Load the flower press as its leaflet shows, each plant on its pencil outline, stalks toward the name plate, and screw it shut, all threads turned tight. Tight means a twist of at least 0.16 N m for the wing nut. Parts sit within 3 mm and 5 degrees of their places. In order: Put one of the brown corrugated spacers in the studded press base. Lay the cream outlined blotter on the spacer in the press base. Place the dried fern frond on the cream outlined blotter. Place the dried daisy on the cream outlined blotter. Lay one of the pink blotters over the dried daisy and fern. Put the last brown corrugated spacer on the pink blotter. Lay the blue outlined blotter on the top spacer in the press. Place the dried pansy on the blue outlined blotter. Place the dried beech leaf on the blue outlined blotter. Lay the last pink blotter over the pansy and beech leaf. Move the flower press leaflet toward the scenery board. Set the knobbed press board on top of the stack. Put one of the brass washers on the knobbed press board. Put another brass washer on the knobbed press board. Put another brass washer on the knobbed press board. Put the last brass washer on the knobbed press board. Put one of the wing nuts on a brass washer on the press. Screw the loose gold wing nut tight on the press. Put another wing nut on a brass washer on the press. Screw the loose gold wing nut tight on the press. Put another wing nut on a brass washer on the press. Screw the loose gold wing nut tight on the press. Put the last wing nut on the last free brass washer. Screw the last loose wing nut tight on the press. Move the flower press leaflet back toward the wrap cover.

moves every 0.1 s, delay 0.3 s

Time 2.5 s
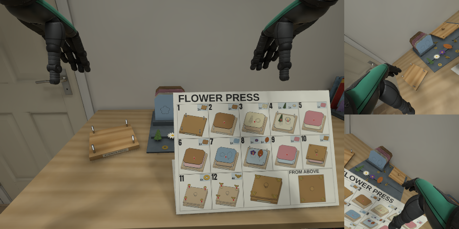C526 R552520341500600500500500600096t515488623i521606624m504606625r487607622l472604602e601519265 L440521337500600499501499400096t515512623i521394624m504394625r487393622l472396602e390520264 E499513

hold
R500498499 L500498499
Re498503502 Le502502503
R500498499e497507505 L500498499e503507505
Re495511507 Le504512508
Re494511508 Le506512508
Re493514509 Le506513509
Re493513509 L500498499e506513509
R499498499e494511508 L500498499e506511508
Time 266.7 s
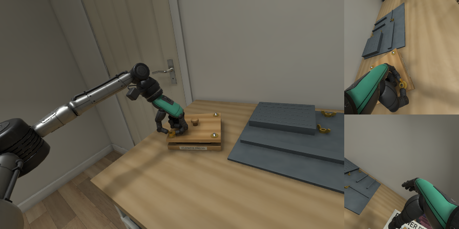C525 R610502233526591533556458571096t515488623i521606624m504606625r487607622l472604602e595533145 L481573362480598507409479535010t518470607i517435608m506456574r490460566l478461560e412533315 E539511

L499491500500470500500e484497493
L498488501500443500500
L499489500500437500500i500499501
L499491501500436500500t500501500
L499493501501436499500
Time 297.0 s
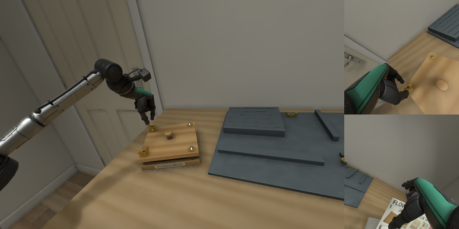C525 R610501233526591533556458571096t515488623i521606624m504606625r487607622l472604602e595533146 L463562377493599492442490419009t516471625i515436626m507458569r490461561l478460556e396538304 E539511

L502511499498536504500m500500502r500500502l501500501e516493512
L500516499500519502500m500500502
L499514499500522501500r500499501l500500501
L500506498500537500500m500499502r500499501
L501501498500548500500r500499501
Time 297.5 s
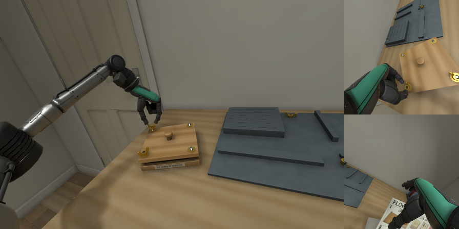C525 R610502233526591533556458571096t515488623i521606624m504606625r487607622l472604602e595533145 L464567377480598496404479480009t515471625i515436626m506458571r490461565l479461559e405535311 E539511

L500500498500551500500e527493514
L499500498500551500500m500499501
L499499498500544500500
L500496499500508501500i500501499
L501491501500467501500t498499499
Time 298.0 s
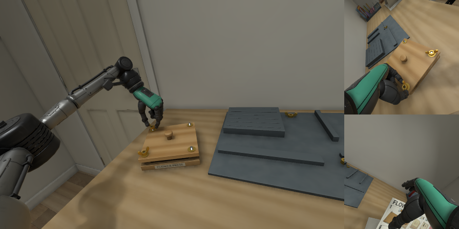C525 R609501233526591533556458571096t515488623i521606624m504606625r487607622l472604602e595532146 L463567376483598511417480551010t516471625i515435626m507457573r490460566l478461560e415532316 E539511

L500488503500442500500e470500487
L500487503500437499500
L499490503500436499500t501500500
L499493502500436500500
L498496502500437500500
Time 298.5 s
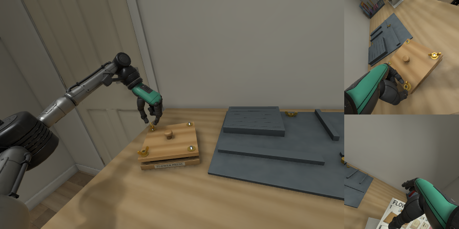C525 R609501233526591533556458571096t515488623i521606624m504606625r487607622l472604602e595533146 L463564377479598502403479510009t514470624i515436625m507457574r490460566l478461560e410533313 E539511

L498498502500437499500
L498500502501437499500
L498500501500437500500e497498498
L497500500500437500500
L497499500500437500500
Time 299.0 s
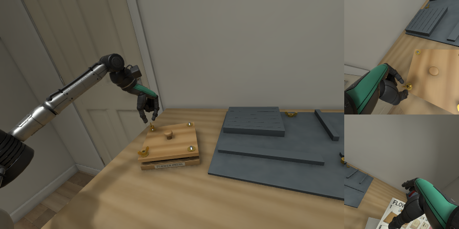C525 R610501233526591533556458571096t515488623i521606624m504606625r487607622l472604602e595533146 L463562377489598482446479418009t515470624i515436625m507457574r490460566l478461560e400536308 E539511

Re499501500 L497501499500437500500e516491510
L498500499499437500500
L498501498499437500500
L499505497499441500500
L499512498499461501500
